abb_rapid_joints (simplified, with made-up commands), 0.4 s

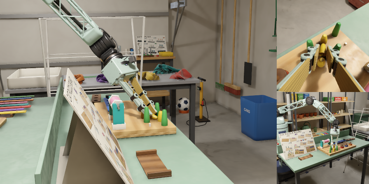R joints -29 68 65 -57 50 -66, 1056 322 61, 47 -47 -75, -71 -71 0, 22. Torso joints 228. Base. Camera 793 -897 396, 18 96 -20, 98 -18 -2
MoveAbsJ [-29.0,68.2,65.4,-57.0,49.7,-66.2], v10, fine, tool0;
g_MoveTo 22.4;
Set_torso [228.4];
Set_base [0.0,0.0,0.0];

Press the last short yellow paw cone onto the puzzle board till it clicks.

MoveAbsJ [-29.0,65.9,66.0,-55.6,50.6,-68.2], v100, fine, tool0;
g_MoveTo 0.0;
Set_base [0.0,0.1,0.0];
